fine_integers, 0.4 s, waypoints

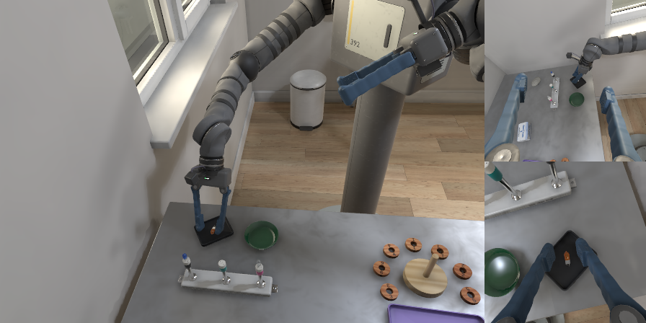R 715 58 842, 37 33 -87, 66 -75 0, 37. L 451 236 1236, 74 -46 -50, -66 -64 -38, 124. Camera 897 621 1583, -35 -65 -67, -83 55 -9
71546,5788,84188,-26825,-10144,-7133,3721,45139,23631,123625,23360,-12995,15475,12400

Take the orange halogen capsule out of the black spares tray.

71579,5864,81505,-26827,-10133,-7143,1356,45138,23625,123629,23359,-12997,15475,12400
